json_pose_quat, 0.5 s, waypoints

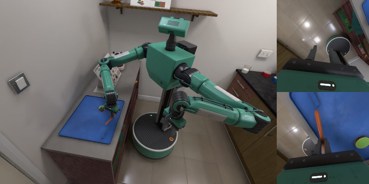R 552 35 82, -1 4 -100, 50 -86 -4, 11. L 391 447 313, 0 0 -100, 0 -100 0, 42. Base. Camera 783 695 900, -44 -64 -63, -85 52 7
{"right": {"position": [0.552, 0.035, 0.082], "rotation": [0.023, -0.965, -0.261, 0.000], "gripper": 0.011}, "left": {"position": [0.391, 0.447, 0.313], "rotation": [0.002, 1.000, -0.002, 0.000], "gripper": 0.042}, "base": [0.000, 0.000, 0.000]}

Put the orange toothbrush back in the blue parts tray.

{"right": {"position": [0.550, 0.038, 0.038], "rotation": [0.005, -0.882, -0.471, 0.002], "gripper": 0.000}}
